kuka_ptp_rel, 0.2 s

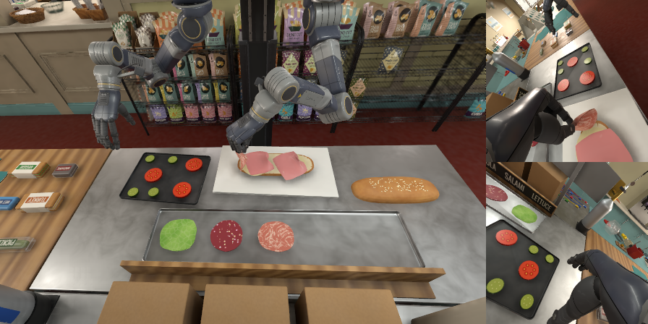R joints 95 52 -61 111 57 -88 1, 400 -435 156, 0 0 -100, 100 -9 0, 96, tips 15 -12 123, 21 106 124, 4 106 125, -13 107 122, -28 104 102. L joints 11 45 -50 96 52 -87 -18, 437 -52 117, 0 0 -100, -28 96 0, 0, tips 14 -39 125, 16 -53 126, 6 -45 63, -10 -43 56, -22 -42 51. Torso joints 536. Base. Camera 941 6 617, -67 -7 -74, -5 100 -5

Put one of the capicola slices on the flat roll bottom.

L: PTP_REL {A1 3.74, A2 -2.90, A3 -1.27, A4 2.50, A5 0.39, A6 -0.21, A7 -3.16}
